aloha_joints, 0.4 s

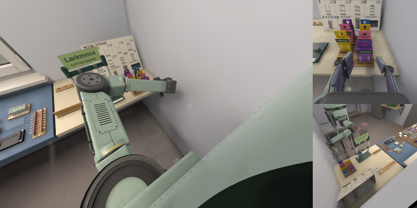R joints -4 99 108 110 145 92 66, 751 -343 88, 86 1 -50, 1 -100 0, 63. Torso joints 617. Base. Camera 219 -42 591, 53 -35 -77, -56 -83 0
[-0.078, 1.724, 1.878, 1.919, 2.522, 1.603, 1.158, 0.52, 0.617, 0.000, 0.000, 0.000]

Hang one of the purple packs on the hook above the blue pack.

[-0.087, 1.720, 1.882, 1.920, 2.535, 1.588, 1.154, 0.52, 0.617, 0.000, 0.000, 0.000]
